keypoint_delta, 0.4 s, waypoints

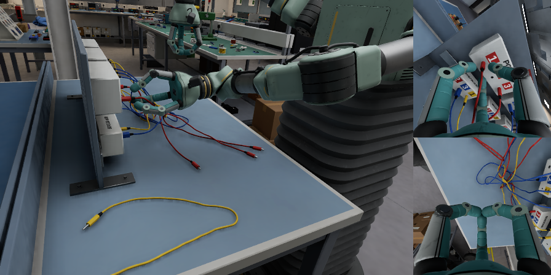R -65 153 878, 0 100 0, -97 0 23, 3, tips 0 -10 132, 8 4 132, -8 4 132. L -145 207 585, -89 8 -45, -8 -100 -3, 27, tips 0 21 147, 18 -11 147, -19 -11 147. Base. Camera 384, 4 46 89, 100 -8 0

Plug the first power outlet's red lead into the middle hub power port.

R510511462506499502496500499t500500500i500500500m500500500 L567453513500495500501504500i501500500m500500500 B500501500
